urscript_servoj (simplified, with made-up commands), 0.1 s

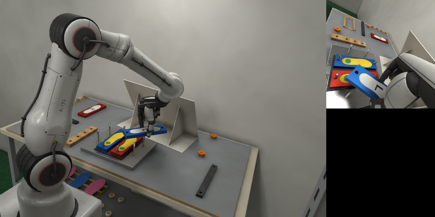R joints 23 10 112 27 67 -121, 560 -56 142, 2 1 -100, 58 81 2, 32, tips 23 30 177, 21 102 178, 9 64 89, -14 61 80, -31 59 73. Torso joints 501. Base. Camera -344 -496 683, 85 34 -39, 42 -90 11
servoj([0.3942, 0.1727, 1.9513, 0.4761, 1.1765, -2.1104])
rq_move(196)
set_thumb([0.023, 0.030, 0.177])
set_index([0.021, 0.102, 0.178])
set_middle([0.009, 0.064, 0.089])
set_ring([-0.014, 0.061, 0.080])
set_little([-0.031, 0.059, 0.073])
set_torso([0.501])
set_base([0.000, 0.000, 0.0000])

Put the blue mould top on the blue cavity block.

servoj([0.3262, 0.1902, 1.9278, 0.4256, 1.2695, -2.2054])
rq_move(225)
set_thumb([0.027, 0.070, 0.165])
set_index([0.026, 0.066, 0.166])
set_middle([0.009, 0.064, 0.088])
set_ring([-0.014, 0.061, 0.079])
set_little([-0.030, 0.059, 0.073])
set_base([0.000, 0.000, 0.0001])
